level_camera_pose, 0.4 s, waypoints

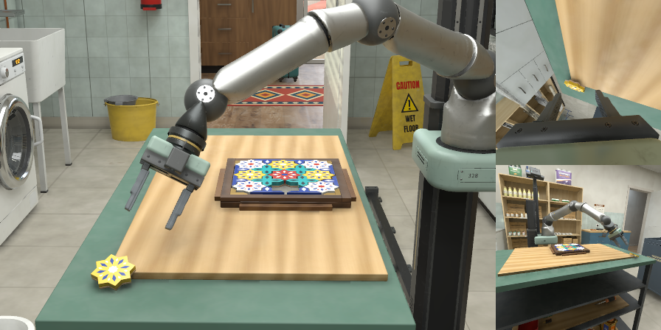R -168 438 1083, -41 76 -50, 89 46 -2, 64. Camera 529, 0 31 95, 100 1 0
R458610521459576450589546498064

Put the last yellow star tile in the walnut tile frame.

R451611510454569444588525459064
